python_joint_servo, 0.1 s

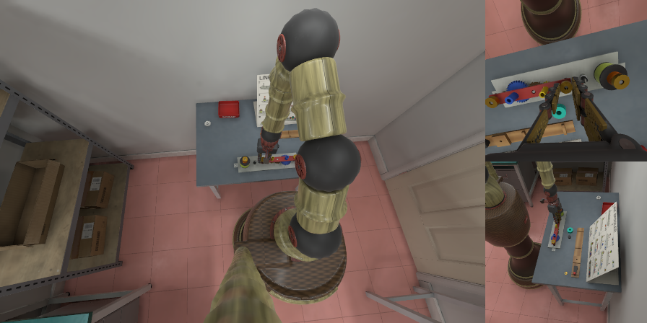R joints -9 34 23 123 22 1 -6, 412 60 75, 0 0 -100, 13 99 0, 25. Torso joints 363. Camera 34 190 1028, 36 -2 -93, -4 -100 0
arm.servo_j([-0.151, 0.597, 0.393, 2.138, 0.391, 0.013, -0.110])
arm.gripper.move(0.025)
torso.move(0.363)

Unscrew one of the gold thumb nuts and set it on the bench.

arm.servo_j([-0.154, 0.600, 0.390, 2.139, 0.131, 0.015, -0.353])
arm.gripper.move(0.016)
